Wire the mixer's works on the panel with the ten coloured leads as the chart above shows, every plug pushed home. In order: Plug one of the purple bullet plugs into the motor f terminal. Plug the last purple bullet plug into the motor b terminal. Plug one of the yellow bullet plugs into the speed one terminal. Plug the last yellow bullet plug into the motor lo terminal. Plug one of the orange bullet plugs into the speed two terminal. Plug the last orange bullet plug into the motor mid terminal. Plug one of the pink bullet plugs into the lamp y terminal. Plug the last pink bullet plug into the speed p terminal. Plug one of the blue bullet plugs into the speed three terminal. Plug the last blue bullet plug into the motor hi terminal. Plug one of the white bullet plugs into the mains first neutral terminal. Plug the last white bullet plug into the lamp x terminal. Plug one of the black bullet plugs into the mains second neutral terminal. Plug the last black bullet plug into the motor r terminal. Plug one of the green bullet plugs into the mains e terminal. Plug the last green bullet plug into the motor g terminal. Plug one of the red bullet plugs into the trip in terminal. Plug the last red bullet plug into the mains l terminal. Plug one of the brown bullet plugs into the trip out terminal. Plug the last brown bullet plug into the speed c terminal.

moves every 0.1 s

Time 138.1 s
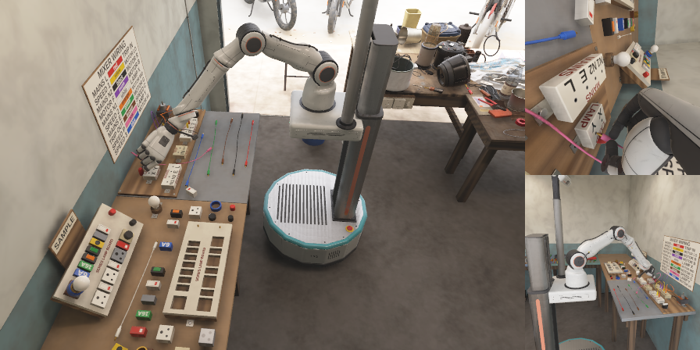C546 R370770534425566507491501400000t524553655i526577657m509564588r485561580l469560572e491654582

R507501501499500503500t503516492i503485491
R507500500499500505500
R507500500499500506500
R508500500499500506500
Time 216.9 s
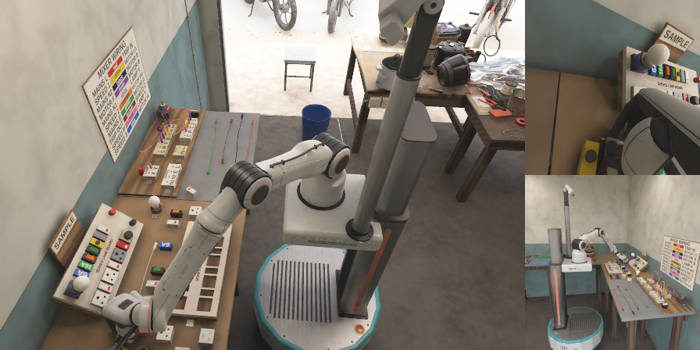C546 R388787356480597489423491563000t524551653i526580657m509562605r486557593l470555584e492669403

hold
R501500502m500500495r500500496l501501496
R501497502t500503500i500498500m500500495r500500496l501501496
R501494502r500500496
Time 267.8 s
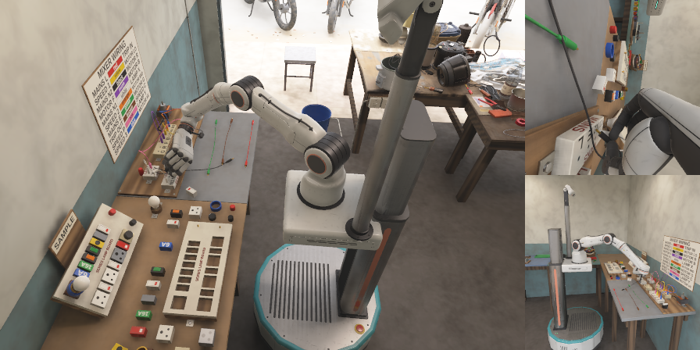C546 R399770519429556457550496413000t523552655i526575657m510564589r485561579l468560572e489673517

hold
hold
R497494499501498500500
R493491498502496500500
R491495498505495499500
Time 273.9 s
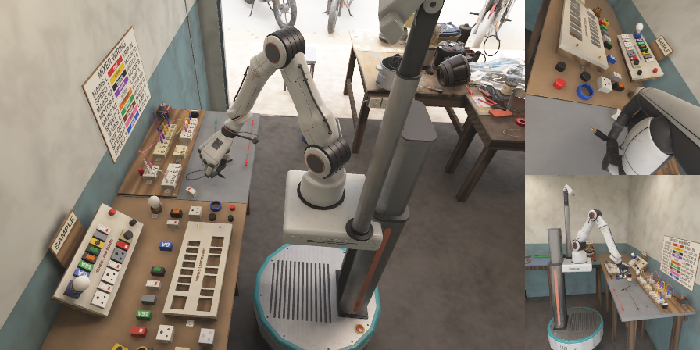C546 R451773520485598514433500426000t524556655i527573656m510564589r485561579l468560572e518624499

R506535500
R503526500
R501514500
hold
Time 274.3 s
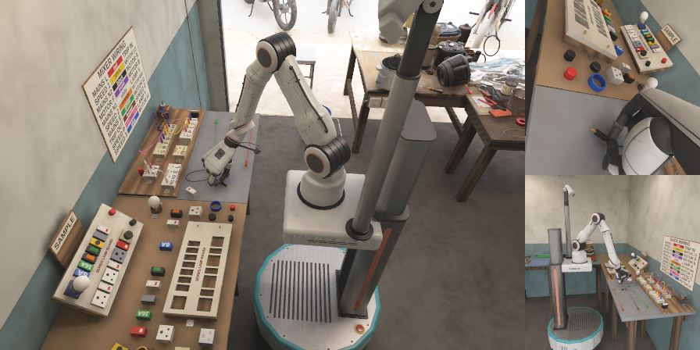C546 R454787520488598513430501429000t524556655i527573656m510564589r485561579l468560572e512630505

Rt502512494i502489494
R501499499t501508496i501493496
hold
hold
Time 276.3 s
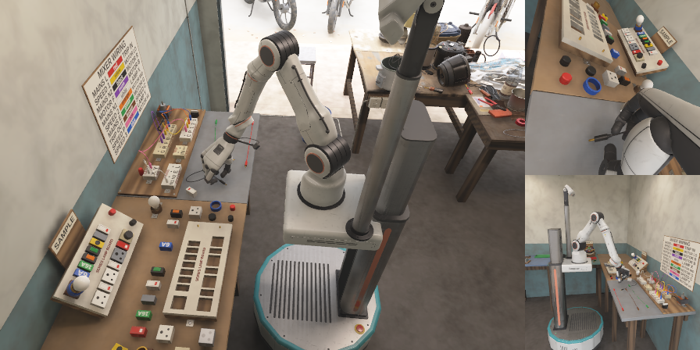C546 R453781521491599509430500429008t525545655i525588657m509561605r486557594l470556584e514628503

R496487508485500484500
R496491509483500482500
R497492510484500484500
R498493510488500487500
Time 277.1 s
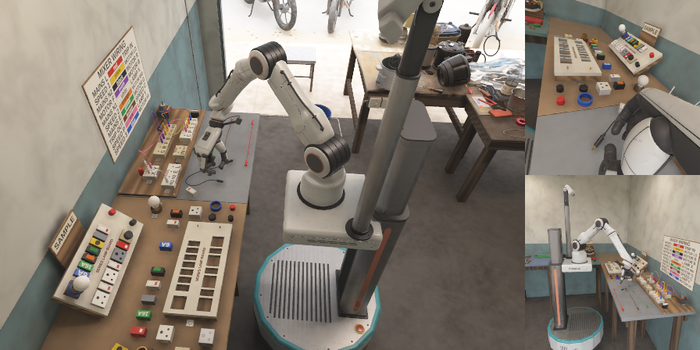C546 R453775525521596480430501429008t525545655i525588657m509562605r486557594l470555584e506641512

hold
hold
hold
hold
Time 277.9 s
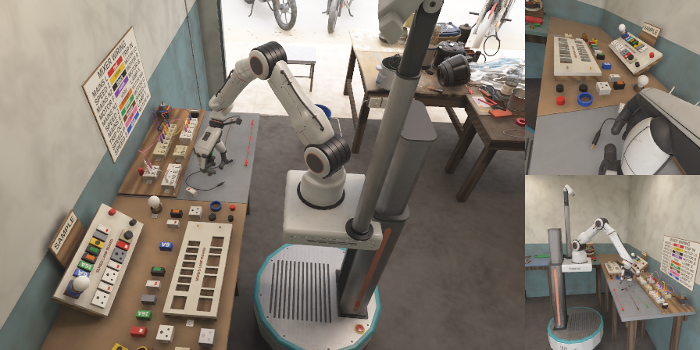C546 R453775525521596480430501429008t525545655i525588657m509562605r486557594l470555584e507641512

hold
hold
hold
hold
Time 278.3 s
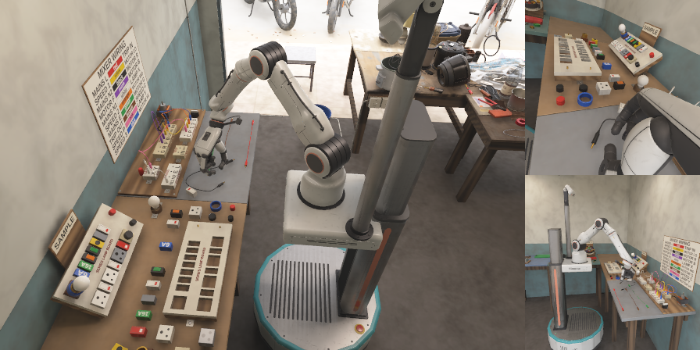C546 R453775525521596480430501429008t525545655i525588657m509562605r486557594l470555584e507641512

hold
hold
hold
hold
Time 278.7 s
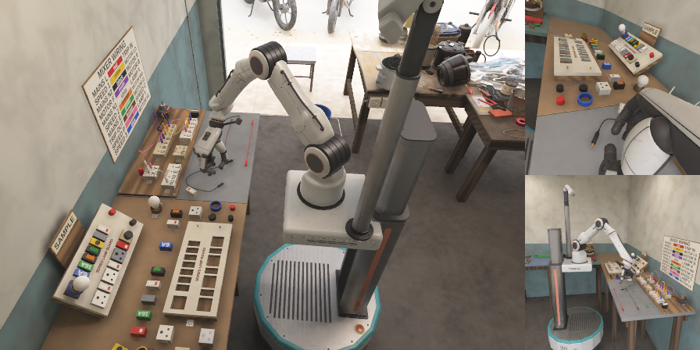C546 R453775525521596480430501429008t525545655i525588657m509562605r486557594l470555584e507641512

hold
hold
hold
hold
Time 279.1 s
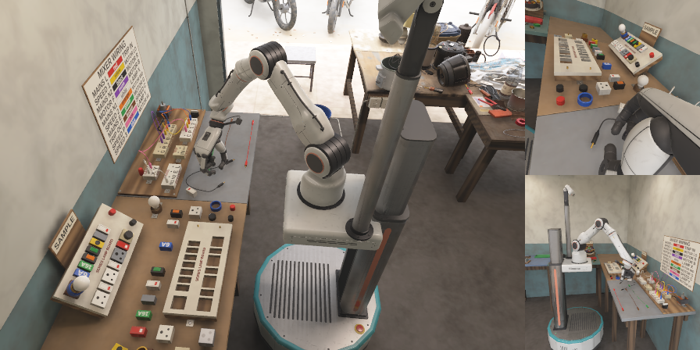C546 R453775525521596480430501429008t525545655i525588657m509562605r486557594l470555584e507641512

R498499495500496500500
R496499491499492501500
R495499490499484501500
R496500492499476501500
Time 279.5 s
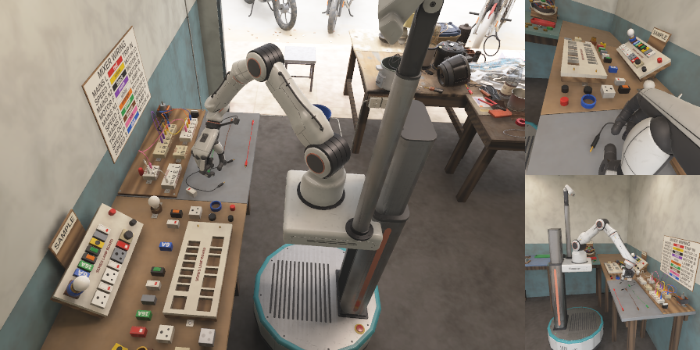C546 R451775523522596481436499423008t525545655i525588657m509562605r486557594l470555584e503643511

R496500492499473500500
R497500492499472500500
R498499493498471500500
R498499493498471500500
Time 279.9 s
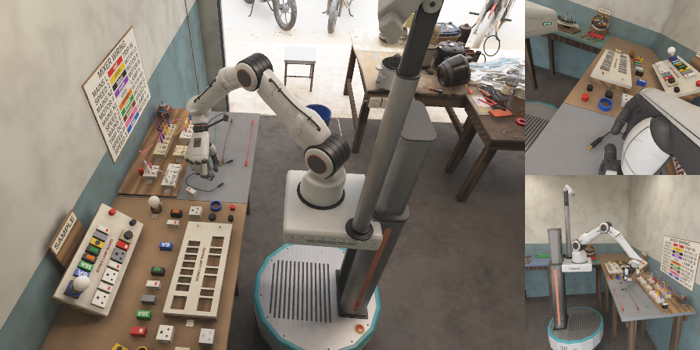C546 R450775520528596492480497402008t525545655i525588657m509562605r486557594l470555584e494650509

R498500494499471500500
R499500493499471499500
R499500493499472499500
R499500493498471499500
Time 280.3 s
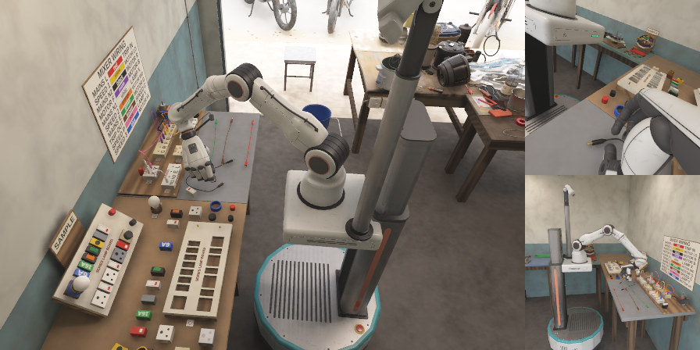C546 R449775518530595503524496403008t525545655i525588657m509562605r486557594l470555584e486655503

R499499493498471499500
R499499492499472499500
R499499492500475499500
R499500492500479499500
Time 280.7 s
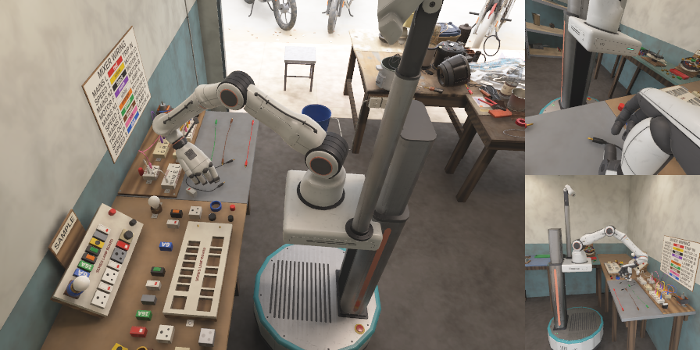C546 R447775515527595513562493422008t525545655i525588657m509562605r486557594l470555584e481657494

R498499491500486499500
R496499490500493499500
R497499494500497500500
R500500498
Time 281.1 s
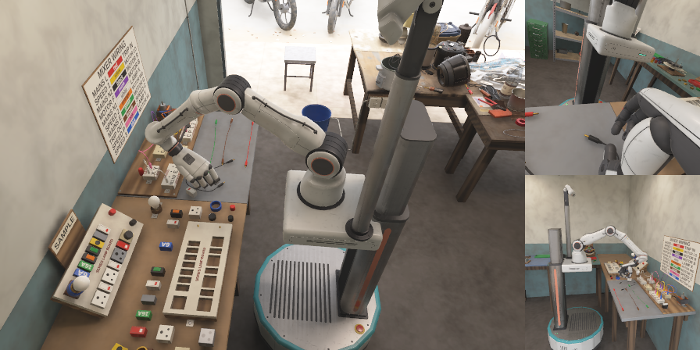C546 R446775512526595517573493432008t525545655i525588657m509562605r486557594l470555584e479657489

hold
hold
R507506502
R514515504
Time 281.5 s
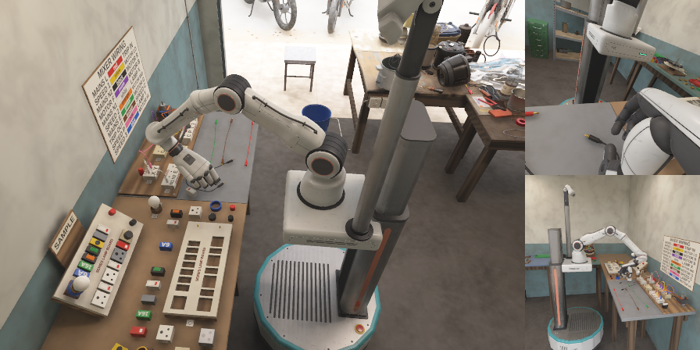C546 R447776512526595517572493431008t525545655i525588657m509562605r486557594l470555584e479657490

R519523505
R518525504500501500500
R512522502
R505517501
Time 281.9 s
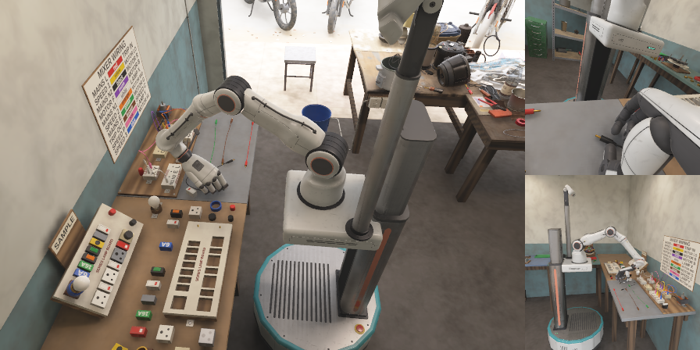C546 R453786514527595517572492431008t525545655i525588657m509562605r486557594l470555584e479660493

R501508500
Rt499499501
R502503499t498498502
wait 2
R502502499t498497503
R502501499t497497503
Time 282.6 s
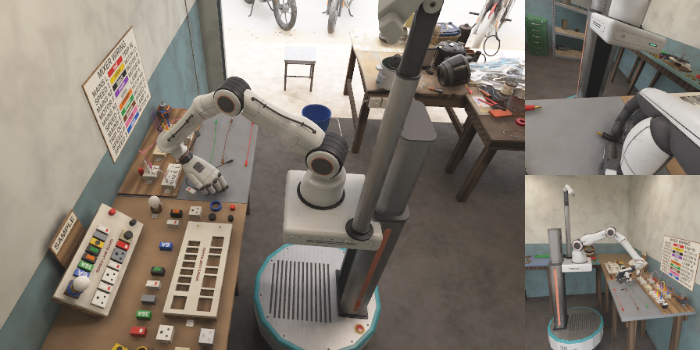C546 R453788514526595517572493431007t526547653i525588657m509562605r486557594l470555584e478661493

hold
Rt497496503
hold
Rt497496503
Rt498500502i500497500
Rt499503501i500495500
Rt499504501
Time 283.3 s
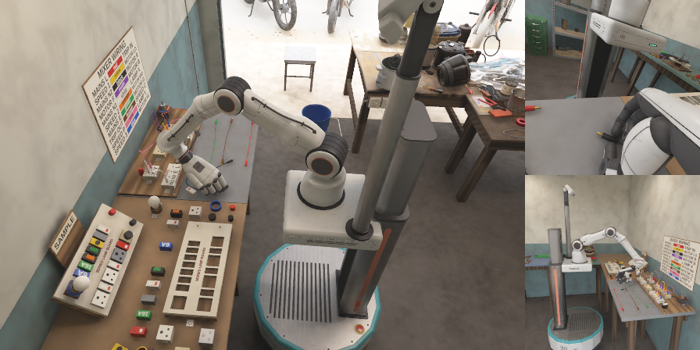C546 R453788514525595517572493431005t525548654i525586657m509562605r486557594l470555584e479660493

Ri501495500
Ri501494500
Rt499502501
Rt499502500i500494499
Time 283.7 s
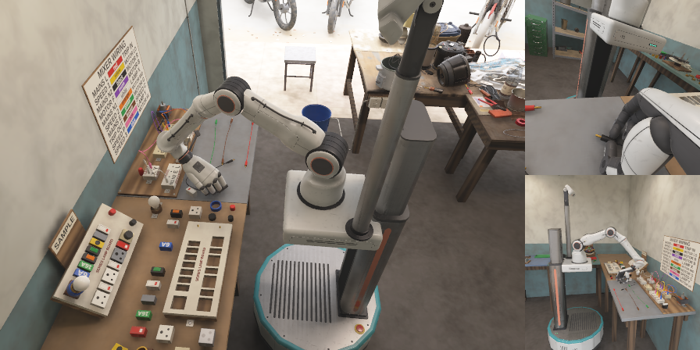C546 R453788514526595517572493431000t525551654i526580657m509562605r486557594l470555584e478661493

Rt499503500i500494499
Rt499499500i500499499
Rt499500500i500498499m500500499r500500499
Rt500502499i501497498m500500496r500500496l500501497
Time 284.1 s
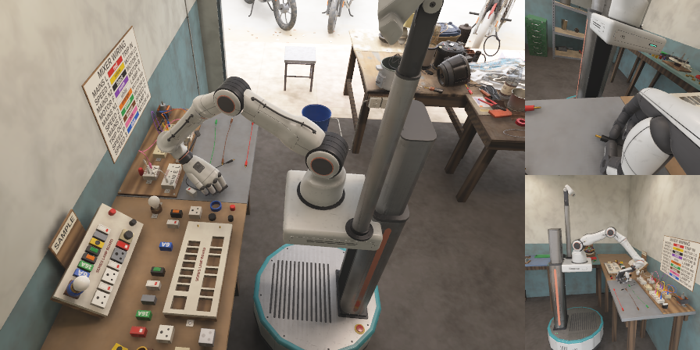C546 R453788514526595517572493431000t525551654i526578657m509562605r486557594l470555584e478661493

R502499499m500499495l501500496
R502497499m500500495r500500496l501501496
R501494500t499503500i500497499m500500495r500500496l501501496
R501491500m500500495r500500496
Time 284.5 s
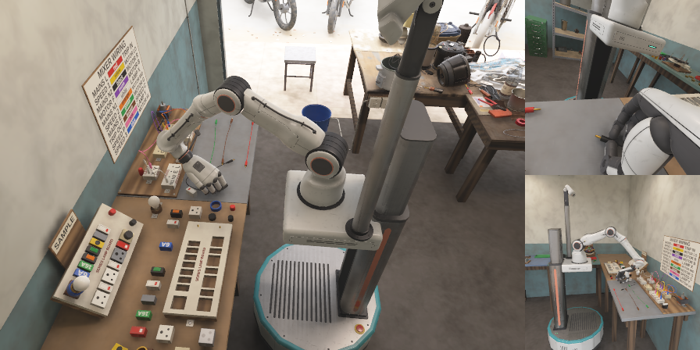C546 R454786514526595517572493431000t525552654i526577656m509562598r486557588l470557579e479660492

R501488500t500502500i500499500m500500496r500501496l500501497
R501486500m500501498
R500485500m500501500r499502499
R501485499t500503499i500497499l500500501
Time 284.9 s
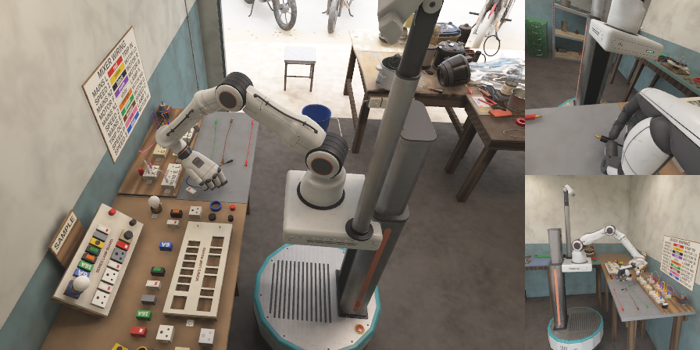C546 R454781514526595517572493431000t525552655i526577657m509562595r486558585l470558577e480656492

R501490499
hold
hold
hold
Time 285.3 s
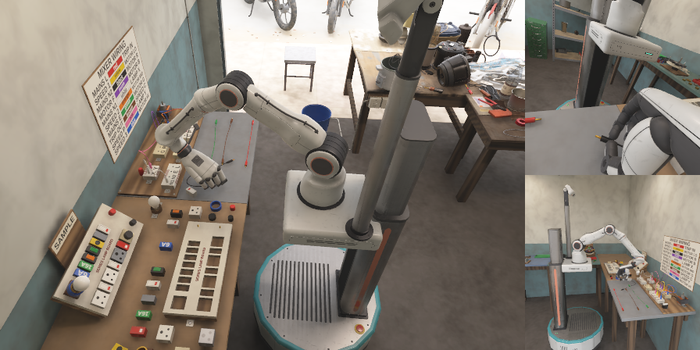C546 R454779514526595517572492431000t525552655i526577657m509562595r486558586l469558578e481655491

R498489502500501500500t501504498m500500501l501499500
R492478504500503500500t501506497i501495497m500500499r500501499l501500499
R477471510498509502500t501508496i501492496m500501497r500501497l500501497
R464471515496515505500t501509495i502491495m500500496r500501496
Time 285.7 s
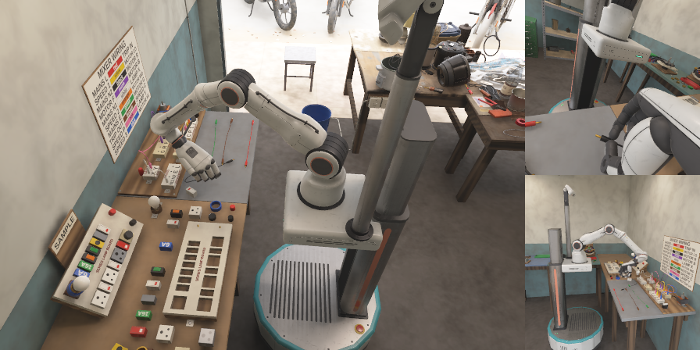C546 R449771516526596514567493426000t525552655i526577657m509562595r486559585l469558577e482654493

R463478518491516513500t501511495i502490495m500501496r500501496l500501497
R468486516487514521500t501513494i502489494m500501497r500501497l500501497
R473490513485511526500t502514493i503487493r500502498
R476493510485508528500
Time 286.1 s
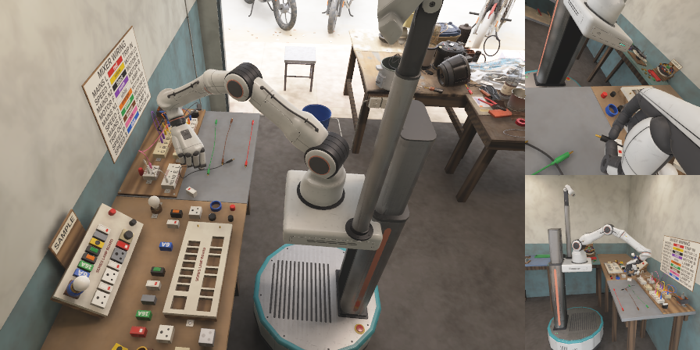C546 R433764521501600494553494415000t525552655i527577657m509564590r486560580l469559573e487654502

R478496508486505529500t502515492i502486492m500500499
R480497507486503530500r499500499
R480498506486501530500
R479499504486501529500
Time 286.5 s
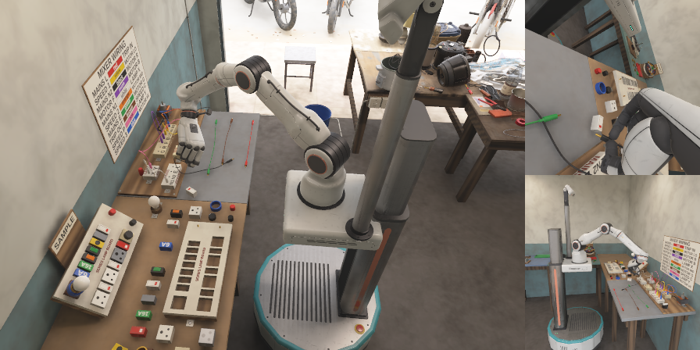C546 R419762524454584472550499414000t525552655i526576657m509564589r485561580l468559572e494651510

R475502501486501529500
R471503499487501527500
R464507494492501518500
R463512489497500508500
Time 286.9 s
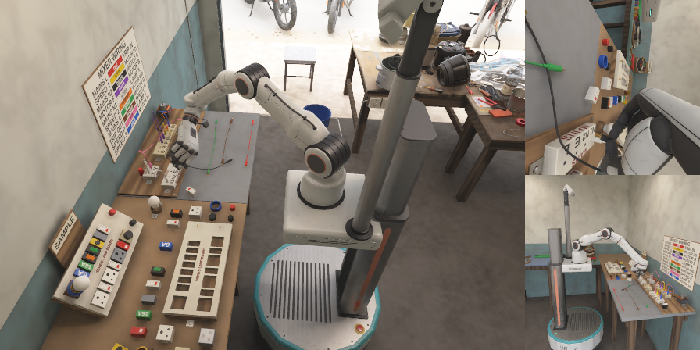C546 R404763522431561461550501413000t525552655i526576657m509564589r485561580l468559572e493661516

R473515489i503485491
R487515493
R496509497
Rt501514493i499487492r500501499
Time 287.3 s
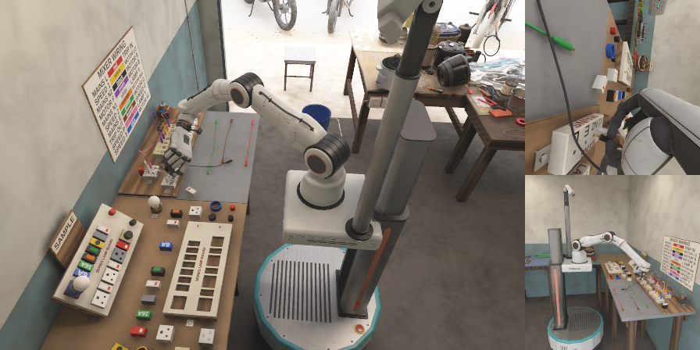C546 R398768520430560461550501414000t526552655i531576657m509564589r485561580l468559572e489669516

Rt500510496i497491495m500501499
Rt500507497i498493496
Rt501508497
hold
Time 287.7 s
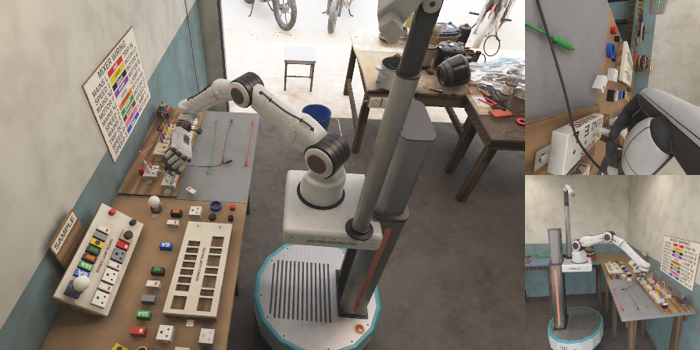C546 R398768520430560461550502413000t524552655i526576657m509565588r486561579l468559572e489669516

R499501497i501492496
R495503495
R494504493
R496503494
